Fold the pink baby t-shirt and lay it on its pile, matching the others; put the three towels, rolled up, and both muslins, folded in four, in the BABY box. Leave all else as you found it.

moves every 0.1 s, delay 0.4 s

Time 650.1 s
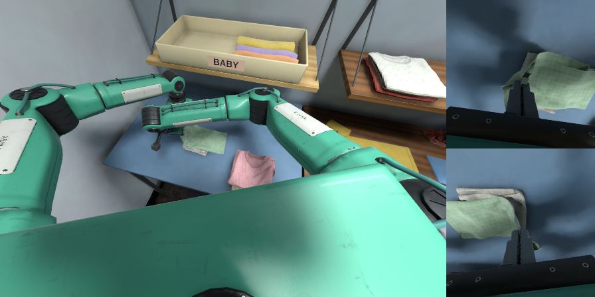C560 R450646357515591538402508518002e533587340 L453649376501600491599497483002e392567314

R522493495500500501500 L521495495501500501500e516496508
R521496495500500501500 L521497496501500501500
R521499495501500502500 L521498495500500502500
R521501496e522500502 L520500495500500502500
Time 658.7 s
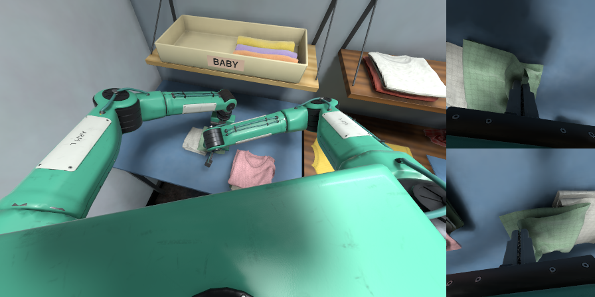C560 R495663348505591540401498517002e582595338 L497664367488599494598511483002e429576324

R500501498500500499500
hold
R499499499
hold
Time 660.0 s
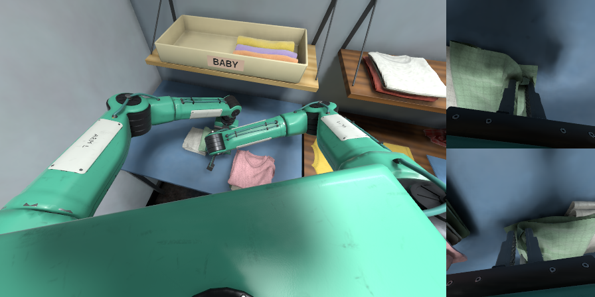C560 R497667346508591540402501517016e582598336 L500670365484599495597515482016e435579323

R502499498499500498500 L503499497500500499500
R505499498499501496500e497496503 L508499496500500498500
R506498498499501496500 L509499496500499497500
R506498497499501497500 L507498497499499497500
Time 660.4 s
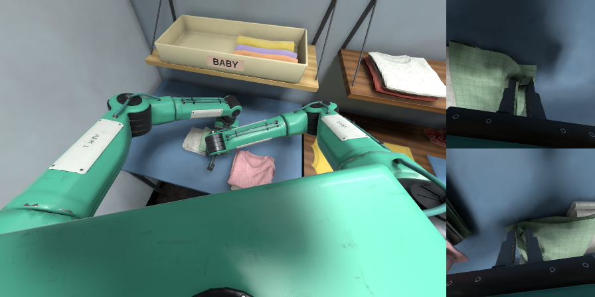C560 R498667346508591540402501517016e583598336 L500670365484599495597515482016e435579323

R506498497 L505498498499500497500
R506497497500500499500 L504498498499500496500
R506495497500499499500 L501497499500499496500
R505493497500498499500 L500495502501498495500
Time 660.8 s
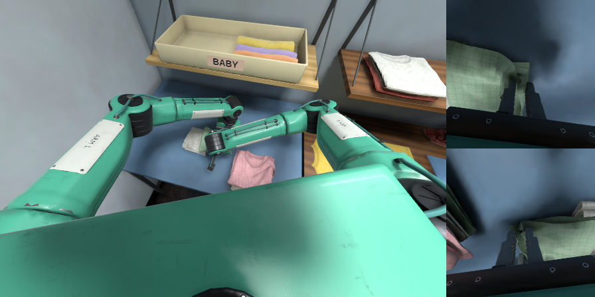C560 R500667346513591538402506518016e582596337 L503670364487599495598512483016e436580323

R504489496500496500500 L501492505502497494500e491497500
R505486496500494501500 L501489506503496494500e491495501
R505482496501492501500 L501486509504495493500e487494500
R504479495501491501500 L501484511505494492500
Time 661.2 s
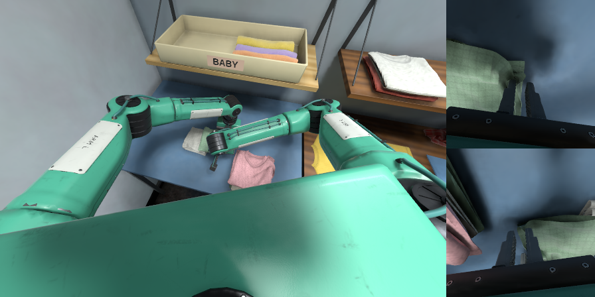C560 R502666345514591538402508518016e584596337 L505669364493600494598506484016e434580323

R503476494501489501500 L500481513506492491500
R504473494501488502500 L499480515506491490500
R504471494502487503500e518479501 L499478516506491489500
R503472495503487503500e518478501 L499478517506491489500
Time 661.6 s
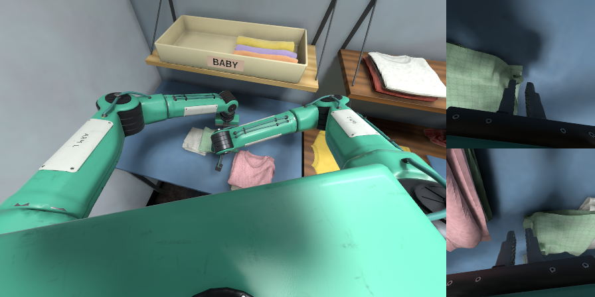C560 R505659343509591540400506508016e588592337 L506664368503600498600497491016e429578323

R501483496 L499486510504494493500
R500493498500498500500
hold
R500499500500500500500 L499499499
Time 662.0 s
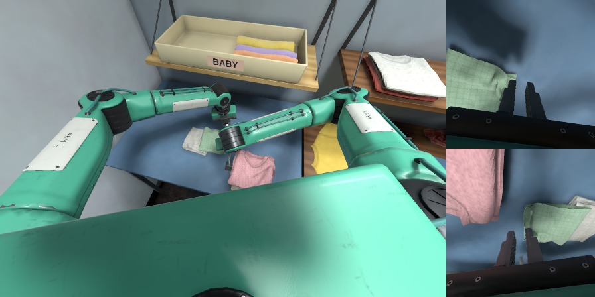C560 R507647341498590543401503489016e596584338 L506655375518598509598482503016e421576323

R499500499500499500522 L497499499500499500522
R498501499500493499500 L486499499499494499500
R497502500499487497500 L475499499497488499500
R496502501499485496500 L469499498496484499500
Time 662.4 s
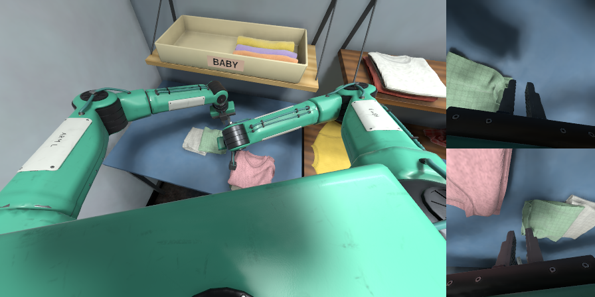C560 R507645341495590543401502485016e598581338 L506654377521597512597478506016e418575322

R495503501499485496500 L470499496496484499500e478497494
R495504501499485496500 L471499494496485499500
R494503502498485496500 L473499493496485500500
R494504501498485496500 L475500491496484500500
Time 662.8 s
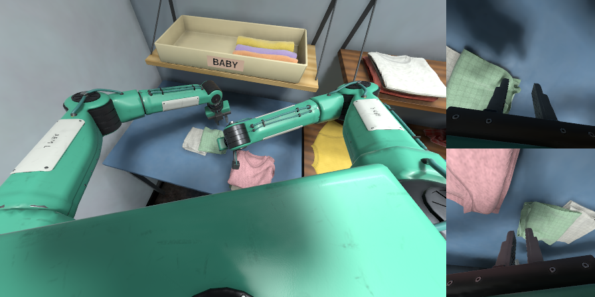C560 R506645341492591542404505472024e599580338 L498653377521597511596478519038e413575321

R493505501498485496500e495490505 L477499491497484499500
R493505501498485496500 L479499489497485499500
R492504501498485496500 L481499487496485500500
R492505501498485497500 L484500485496485500500
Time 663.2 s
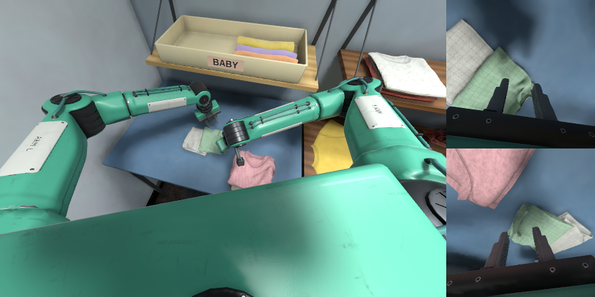C560 R504647342489592538414510451038e599577339 L486654375519598510588479542038e403574318

R491505502498485497500 L485501484496485500500e487498494
R490506501498485497500 L485503482496485500500
R489507501498485497500 L485504481497485500500
R488508502497485498500 L485505479497485501500
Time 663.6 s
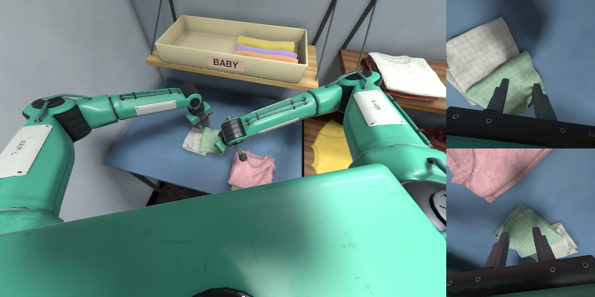C560 R501650343486594532428513432038e596574340 L478654371517598509575481563038e395574315

R487507502497485498500 L486506477496485501500
R487508503497486498500e484494506 L487508475496485501500
R485509502497485498500e483496506 L487509474497485501500
R484509502497485499500 L488508472497485501500
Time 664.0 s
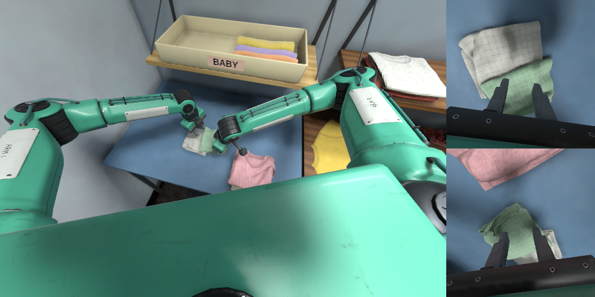C560 R496653344484595525447513416038e593572342 L471655363515599508558485580038e388574311

R485508502497486499500 L490508473497486501500
R491505501498492499500 L495505483498492500500
L499502493499497500500
L501499499
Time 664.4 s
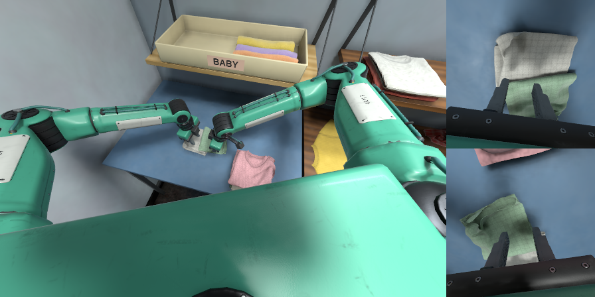C560 R490657346482597517468510406038e587570344 L465659352512599506538490592038e382576306

hold
hold
hold
R501509500 L500509500500501500504
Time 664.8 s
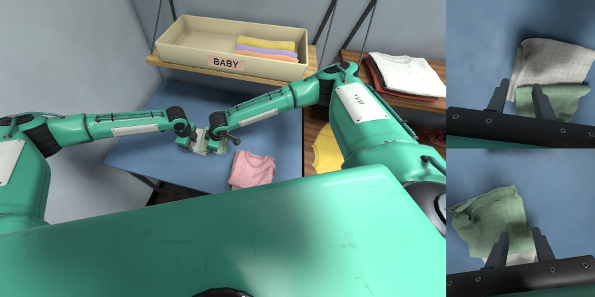C560 R487659346482598513477508403038e583571346 L463661346511599505528492596038e378578303

R501518500 L500518501
R501520500 L500520501500501500500e506507502
R500516500 L500516500e506506502
R500511499 L500511500
R500509499 L500509498
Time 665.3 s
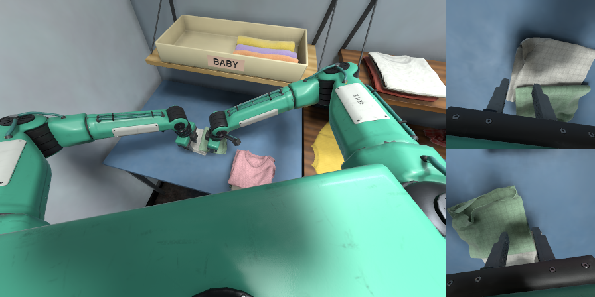C560 R487661347482598513477508403038e582572345 L463662347510599505529492595042e379578304

R500506500 L500506499
R500504499 L500505499
R501503499
R501503499500500500500
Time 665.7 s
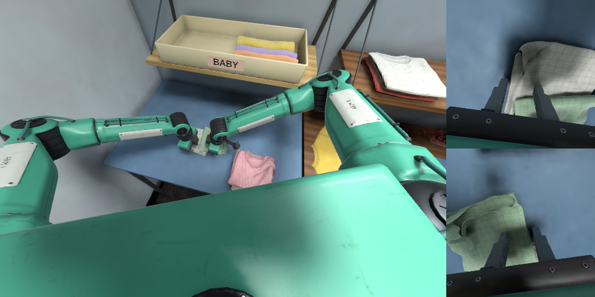C560 R487669347482598513477508403038e581577344 L463670347511599505530493595042e380582304

hold
hold
R501503499500500500493 L500502499501501500493
hold
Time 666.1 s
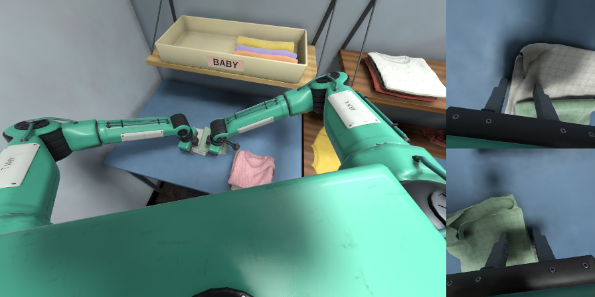C560 R487670347482597513477508403038e581578345 L463672347510599505530493595042e381583304

R501502502501500499493 L500502501501500500493
hold
R501502502501500500493 L501502502501500499493
L501502502501500499500
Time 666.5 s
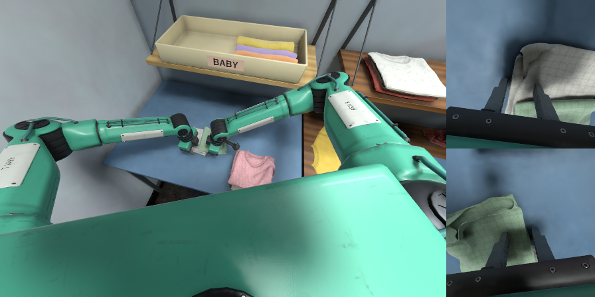C560 R487670347481597512477507403031e581578345 L463672347510599504530493595038e381583304

R501502500500500500493 L501502501501500500493
hold
R501502499500500500496 L501501500501500500493
hold
